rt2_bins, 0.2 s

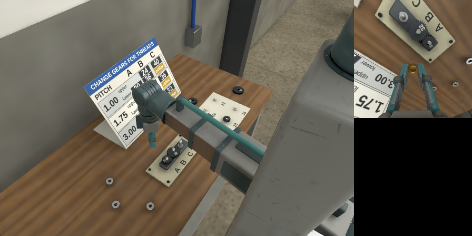R 125 596 108, -1 0 -100, -72 -70 0, 21. Camera -281 200 833, 56 39 -73, 58 -82 1

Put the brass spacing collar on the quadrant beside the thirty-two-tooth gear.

0 156 107 127 127 128 191 225
